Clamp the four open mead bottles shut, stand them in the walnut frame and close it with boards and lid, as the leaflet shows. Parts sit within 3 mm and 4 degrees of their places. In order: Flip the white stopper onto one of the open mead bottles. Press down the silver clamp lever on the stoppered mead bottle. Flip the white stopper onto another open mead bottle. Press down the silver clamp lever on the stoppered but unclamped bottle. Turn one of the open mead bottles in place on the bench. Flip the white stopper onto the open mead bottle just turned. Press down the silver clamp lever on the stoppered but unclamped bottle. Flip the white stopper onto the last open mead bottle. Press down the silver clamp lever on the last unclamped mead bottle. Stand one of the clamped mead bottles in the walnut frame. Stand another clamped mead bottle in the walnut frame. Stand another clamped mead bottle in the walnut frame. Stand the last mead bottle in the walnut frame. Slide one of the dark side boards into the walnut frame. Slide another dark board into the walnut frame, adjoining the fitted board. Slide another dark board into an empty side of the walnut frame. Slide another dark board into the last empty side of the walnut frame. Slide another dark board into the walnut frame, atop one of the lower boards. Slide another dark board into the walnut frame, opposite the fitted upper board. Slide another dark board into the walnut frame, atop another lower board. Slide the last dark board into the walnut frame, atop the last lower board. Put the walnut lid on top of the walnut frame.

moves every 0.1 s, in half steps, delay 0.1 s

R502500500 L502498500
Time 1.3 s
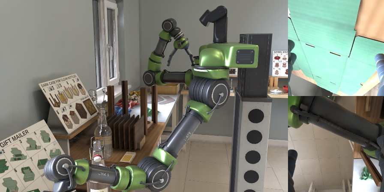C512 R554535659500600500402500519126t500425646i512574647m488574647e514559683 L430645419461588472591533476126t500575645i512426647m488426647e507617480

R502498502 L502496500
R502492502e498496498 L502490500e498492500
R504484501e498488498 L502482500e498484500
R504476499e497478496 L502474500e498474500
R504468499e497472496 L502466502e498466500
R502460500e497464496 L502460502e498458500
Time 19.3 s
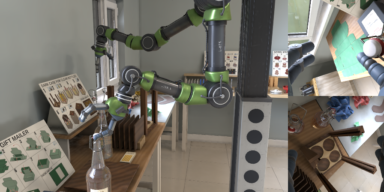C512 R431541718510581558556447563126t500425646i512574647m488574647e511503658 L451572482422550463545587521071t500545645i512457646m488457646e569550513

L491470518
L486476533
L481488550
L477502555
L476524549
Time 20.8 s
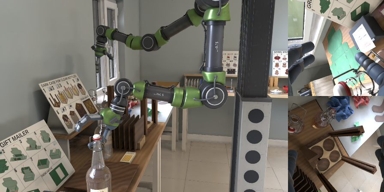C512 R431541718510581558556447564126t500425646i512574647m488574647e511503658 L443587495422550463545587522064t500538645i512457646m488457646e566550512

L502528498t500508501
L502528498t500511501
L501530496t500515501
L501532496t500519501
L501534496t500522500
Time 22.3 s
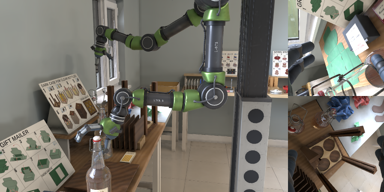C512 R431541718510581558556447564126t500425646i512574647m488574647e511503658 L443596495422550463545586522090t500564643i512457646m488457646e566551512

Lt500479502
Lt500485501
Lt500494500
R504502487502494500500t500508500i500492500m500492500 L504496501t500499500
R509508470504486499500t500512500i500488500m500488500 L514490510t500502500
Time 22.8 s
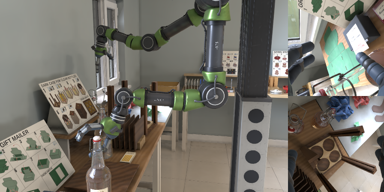C512 R431541718510581558556447564126t500427646i512572647m488572647e511504658 L443596495422550463545587522069t500542645i512457646m488457646e566550512

R519520446508474499500t500511500i500489500m500489500 L527486517
R527530422512462498500t500510499i500490499m500490499 L536484522
R533540401516452497500t500511500i500489500m500489500 L547486526
R538546383518444499500t500511500i500489500m500489500 L561486532
R541552375520440498500t500512500i500488500m500488500 L569476534
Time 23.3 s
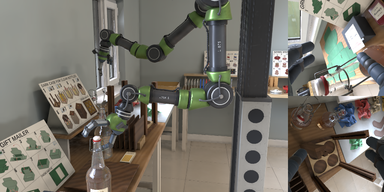C512 R436548701492575566535440572090t500446646i512553647m488553647e522523646 L452593501422550463545587522070t500544645i512457646m488457646e574550511

R544554372520438498500t500502500i500500499m500500499 L569458534
R544552372520436498500t500508500i500494500m500494500 L558446530
R545552374518436499500t500503500i500497500m500497500 L545446523
R545552374518436501500t500504500i500495500m500495500 L527458515
R545554374518436501500t500507499i500494500m500494500 L514478508
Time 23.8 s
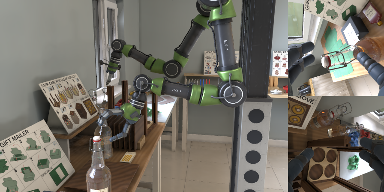C512 R443558675463566565502430572075t500454646i512546647m488546647e540539632 L463584506422550463545587522070t500544645i512457646m488457646e583548509

R545552374520434500500t500519497i500485499m500485499
R543552377520434500500t500505500i500496500m500496500 L502498500
R545550376520434500500t500494500i500503500m500503500
R543550379518434501500t500490501
R544550380518434501500
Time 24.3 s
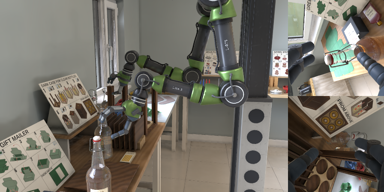C512 R453571644431556545467419550066t500458645i512541647m488541647e569549622 L464582507422550463545587522070t500544645i512457646m488457646e584548508

R540550385518434501500
R537548388518434501500
R534546392518434501500t500499500
R528544404518436501500
R522540417519438503500
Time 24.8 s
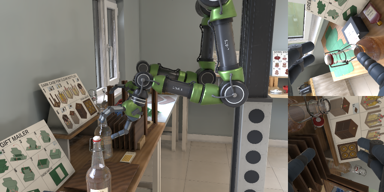C512 R460581619415551514451414516069t500456645i512543646m488543646e584550621 L464582507422550463545587522070t500544645i512457646m488457646e584548508

R507536438514448501500
R489528463508466501500
R481520485504484499500
R485510497
hold
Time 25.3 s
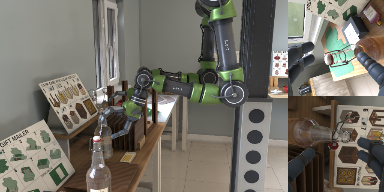C512 R459587610414550496450414497070t500456645i512543646m488543646e584550621 L464582507422550463545587522070t500544645i512457646m488457646e584548508

hold
hold
hold
hold
hold
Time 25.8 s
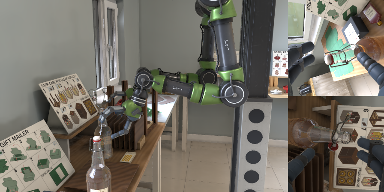C512 R459587610414550496450414497070t500456645i512543646m488543646e583550620 L464582507422550463545587522070t500544645i512457646m488457646e584548508

L502500502
hold
hold
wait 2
R490506514500494502500 L502498500
R475514529500488502500
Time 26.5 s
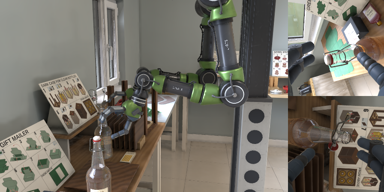C512 R458587610414550496450414497070t500456645i512543646m488543646e583550620 L464582507422550463545587522070t500544645i512457646m488457646e584548508

R458524548500482502500
R447528556500478500500
R442534549500480500500
R441536531500484500500
R443534508
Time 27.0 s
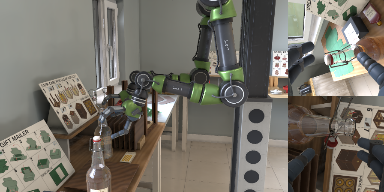C512 R446595620415550483451413490070t500456645i512543646m488543646e571550621 L464582507422550463545587522070t500544645i512457646m488457646e584548508

R446526491
R449516485
R452506484500500500500
R466490492
R482478499
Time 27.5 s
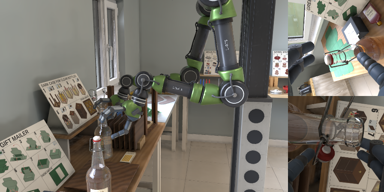C512 R435598618415550482452413489070t500456645i512543646m488543646e560547622 L464582507422550463545587522070t500544645i512457646m488457646e584548508

R493468505
R497464507
R499464508
R501464508
R501464506t500501500
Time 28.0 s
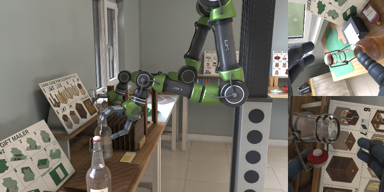C512 R434591619415550482451413489070t500455645i512543646m488543646e558547622 L464582507422550463545587522070t500544645i512457646m488457646e584548508

R501464504
R500462500
R502462498
R503462495
R505464493
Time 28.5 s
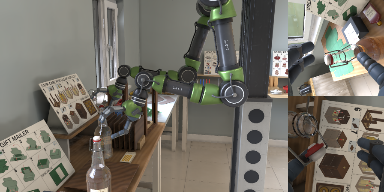C512 R433583620415550482451413489070t500456645i512543646m488543646e558547622 L464582507422550463545587522070t500544645i512457646m488457646e584548508

R506466489
R505468485
R505474483
R505476481
R507480481
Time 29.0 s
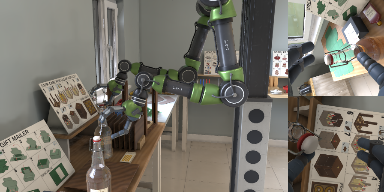C512 R434577617415550482451413489070t500456645i512543646m488543646e558547622 L464582507422550463545587522070t500544645i512457646m488457646e584548508

R507482481
R505484483
R504484487
R503480493
R503476495
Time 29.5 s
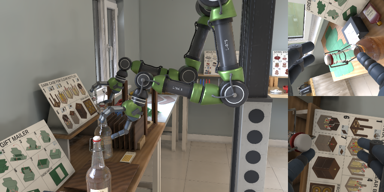C512 R435574613415550482451413489069t500456645i512543646m488543646e558547621 L464582507422550463545587522070t500544645i512457646m488457646e584548508

R501470492t500499500
R499466482
R500472464
R501486447
R499502437
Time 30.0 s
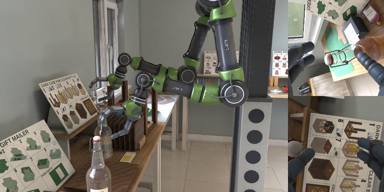C512 R434568609415550482451413489070t500456645i512543646m488543646e557547620 L464582507422550463545587522070t500544645i512457646m488457646e584548508

R495518436
R491536449
R489550463
R493558481
R497558492
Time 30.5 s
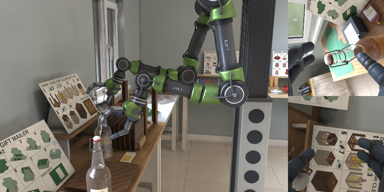C512 R432576597415550482451413489070t500456645i512543646m488543646e556546617 L464582507422550463545587522070t500544645i512457646m488457646e584548508

R502552500
R504544501
R504538499
R502534500
R502532500
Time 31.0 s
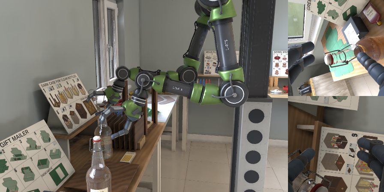C512 R432586597415550482452413489069t500457645i512543646m488543646e556546617 L464582507422550463545587522070t500544645i512457646m488457646e584548508

R502530502
R502528502
R502528502t500494501
R502528502t500491501
R500530502t500488501
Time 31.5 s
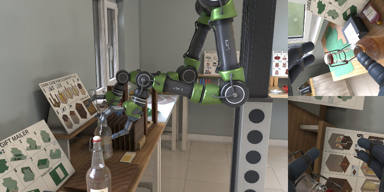C512 R432590597415550482451413489060t500466645i512543646m488543646e556546617 L464582507422550463545587522070t500544645i512457646m488457646e584548508

R500532500t500484501
R500532500t500481501
R502532502t500479500
R503530504t500477500
R503530504t500475499
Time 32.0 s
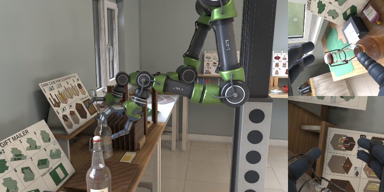C512 R432592597415550482451413489059t500467645i512543646m488543646e555546617 L464582507422550463545587522070t500544645i512457646m488457646e584548508

Rt500473499
R505528503t500471499
R505528505t500470498
Rt500469498
Rt500470497
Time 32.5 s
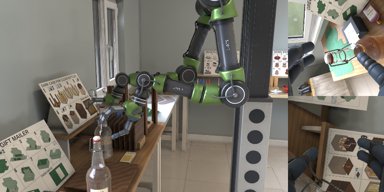C512 R432595597416551482450414489077t500449646i512543646m488543646e555546617 L464582507422550463545587522070t500544645i512457646m488457646e584548508

Rt500490498
Rt500510501
Rt500516502
Rt500516501
Rt500511500
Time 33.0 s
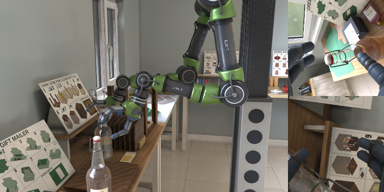C512 R432596597415550482451413489075t500450645i512543646m488543646e556546617 L464582507422550463545587522070t500544645i512457646m488457646e584548508

Rt500506500
R504496499 L500498500498502500500t500499500i500501500m500501500
R516490499 L501490494495510497500t500495500i500504500m500504500
R530486499 L500482486489522496500t500499500i500501500m500501500
R543484501 L500472476484534493500t500493500i500505500m500505500
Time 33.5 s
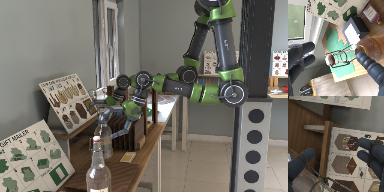C512 R434595597415550482451413489069t500456645i512543646m488543646e558547617 L463581506420550466547586517066t500541646i512459646m488459646e584548509

R551484503 L499464470480542491500t500501500i500500501m500500501
R567482508 L496460468478546490500i500499500m500499500
R579474510 L494460468478546488500t500503500i500499500m500499500
R583452512 L492462467476546488500
R575432509498504498500 L492460467476548490500
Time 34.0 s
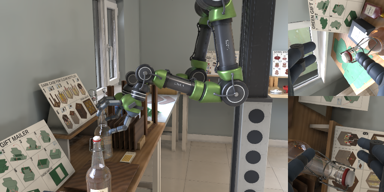C512 R448590598415550482451413489069t500456645i512543646m488543646e573550619 L462573500416553486555582485066t500542646i512459647m488459647e583548513

R550436493488518488500 L492460465476548490500
R522452476477532476500 L492462465476548490500
R501468457470542467500 L489462463476550490500
R489474447467548463500 L489464461476550488500
R485478440467550463500 L487462460476552488500
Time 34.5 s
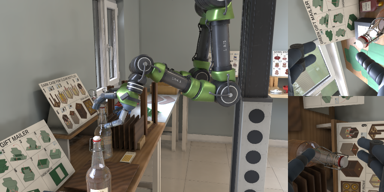C512 R454580595420560490439421511069t500456645i512543646m488543646e572550618 L460565493419558506550574454066t500542646i512459647m488459647e577549515

R483478436467550461500 L489460461476552488500
R484478432467548461500 L489458461474554490500
R484478432467548461500 L491458461474556490500
R481478430467550461500 L489458459474556488500
R479476431467550461500 L489460461474554488500
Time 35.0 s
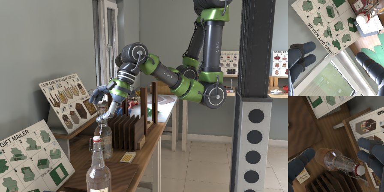C512 R450576579442581501434452557069t500456645i512543646m488543646e551544611 L457556484433569527527557422066t500542646i512459647m488459647e559550511

R479476429466550459500 L490466467478544492500
R479478431466548459500 L494474477484534493500
R481478430466548459500 L500484488491520495500
R482478432467548461500
R481476430467548461500
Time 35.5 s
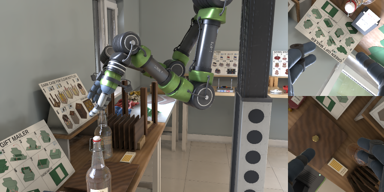C512 R445571562470595495452489587069t500456645i512543646m488543646e535536605 L455551479444576534509546412066t500542646i512459647m488459647e550549506

R481476430466548459500
R479476431466548459500
R479478431468550459500
R479478431468548459500
R480478432468548459500
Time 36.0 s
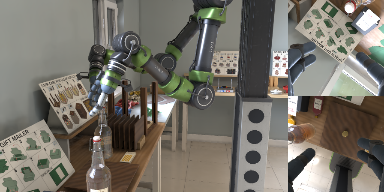C512 R441567546496598478490521597069t500456645i512543646m488543646e524526601 L455551479444576534509546412066t500542646i512459647m488459647e550549506

R480478432468548459500
R482480434468548459500
R482480434469546461500
R485482440471544464500
R487484450476536470500
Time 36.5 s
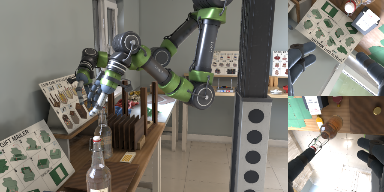C512 R437562530514588454534539586069t500456645i512543646m488543646e517519598 L455551479444575534509546412066t500542646i512459647m488459647e550549506

R492490465482528477500
R495492481488516488500
hold
R502498500498502500500
R505498503
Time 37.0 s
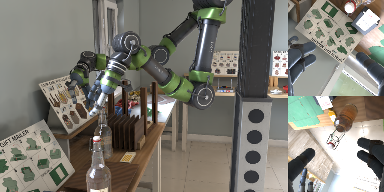C512 R435561525517582445548542577069t500456645i512543646m488543646e516518597 L455551479444575534509546412066t500542646i512459647m488459647e550549506

hold
hold
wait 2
R505498503 L503498504
hold
hold
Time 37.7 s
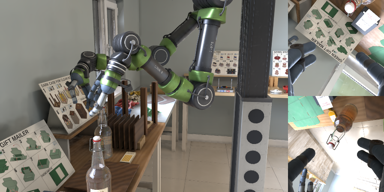C512 R435561525517582445548542577069t500456645i512543646m488543646e517519597 L455551479444575534509546412066t500542646i512459647m488459647e550549506

hold
B500499499
B501494496
B503485490
R503496508 B505474483
B506464476
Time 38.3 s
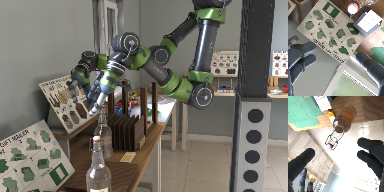C512 R435561529516582445549541576069t500456645i512543646m488543646e517519602 L454551482444575535508547412066t500542646i512459647m488459647e549549510

B508455471
B509447466
B509441462
B509437458
B510434456
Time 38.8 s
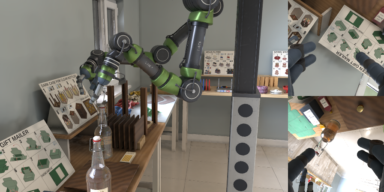C512 R434561580509582443559542569069t500456645i512543646m488543646e526519645 L447551532449576541497546411066t500542646i512459647m488459647e545549549

B510433456
B510434456
B510436457
B510440460
B509445464
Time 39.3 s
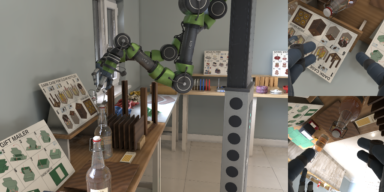C512 R440561636500582442568542560069t500456645i512543646m488543646e539519681 L446551586456576548484546413066t500542646i512459647m488459647e545549584

B508453469
B506461475
B505471480
B503481487
B502491494
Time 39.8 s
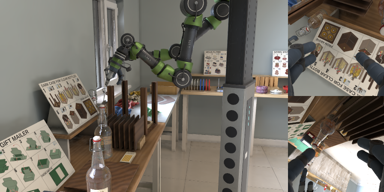C512 R451561676494581442574542552069t500456645i512543646m488543646e554519710 L452551626461576553474546415066t500542646i512459647m488459647e549549613

B503494496
B507490492
B512481486
B517472479
B522463472
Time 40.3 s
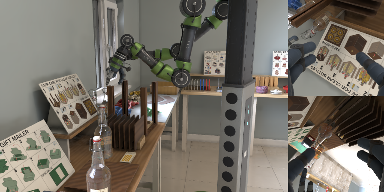C512 R452561688492582444577541549069t500456645i512543646m488543646e558519724 L451552638464575555471547417066t500542646i512459647m488459647e548549627

R509498517 B526456466
B530450463
B532446460
B533444457
B533442455
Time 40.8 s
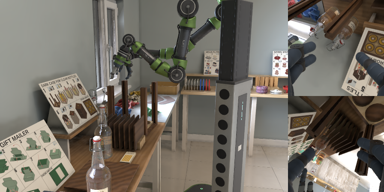C512 R461561736485582444582542539069t500456645i512543646m488543646e569519754 L454551687470576558461546420066t500542646i512459647m488459647e548549659

B534442455
B534443456
B532445458
B529449462
B526455466
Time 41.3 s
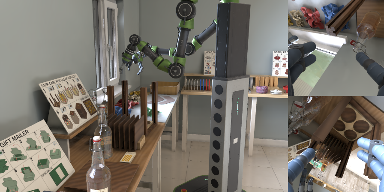C512 R484561800475582448588542524069t500456645i512543646m488543646e595519801 L467551753481576563447546428066t500542646i512459647m488459647e556549712

B523462471
L501498492 B519470477
B514479483
B508487490
hold
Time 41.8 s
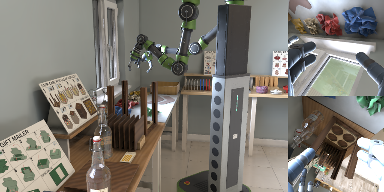C512 R499561829471582450589542516069t500456645i512543646m488543646e607519818 L479551783486576564441546433066t500542646i512459647m488459647e562549731

hold
hold
hold
hold
hold
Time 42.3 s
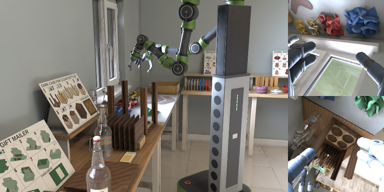C512 R499561830471582451589542516069t500456645i512543646m488543646e608519819 L479551784487575564441546434066t500542646i512459647m488459647e563549733

hold
hold
hold
L486504488494506501500
L468510481488516502500
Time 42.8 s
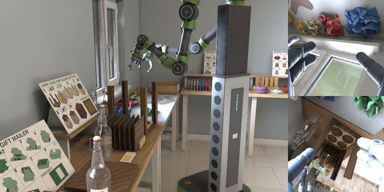C512 R500561831471582451589542516069t500456645i512543646m488543646e608519819 L479551785487576564441546434066t500542646i512459647m488459647e562549733

L440520472478526504500
L418530464470536505500
L398536453465544506500
L385540445461550509500
L380542440457554510500
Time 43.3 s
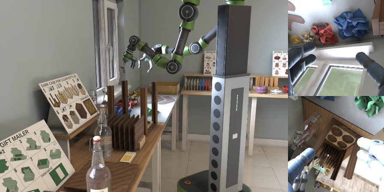C512 R500561831470582451589542516069t500456645i512543646m488543646e608519819 L462557777499587550424532443066t500542646i512459647m488459647e546545737

L380544440455554510500
L382546442455554510500
L387546445457554508500
L397550449457554508500
L413552457461548509500
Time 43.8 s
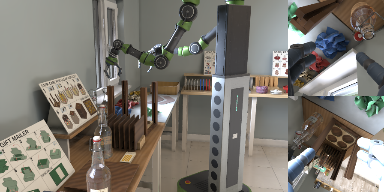C512 R500561831471582451589542516069t500456645i512543646m488543646e608519819 L436568764509598517405514473066t500542646i512459647m488459647e526536740

L446554473473532507500
L478550488487516504500
L499534496
hold
hold
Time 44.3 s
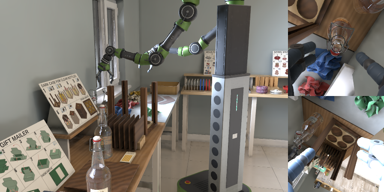C512 R499561831471582451589542516069t500456645i512543646m488543646e608519819 L426579759509600500401509489066t500542646i512459647m488459647e523533740

hold
hold
L498512502502498502500t500496500i500504500m500504500
R504498499 L497526505502496502500t500495500i500505500m500505500
L497534505t500495500i500505500m500505500
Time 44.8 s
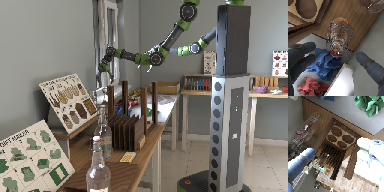C512 R500561831471582451589542516069t500456645i512543646m488543646e608519819 L426580759508600501401508489063t500540646i512461647m488461647e523534740

L500534502500496500500t500495500i500505500m500505500
L502534502t500495500i500505500m500505500
L504532499t500495500i500505500m500505500
L502520500t500495500i500505500m500505500
Lt500495500i500505500m500505500
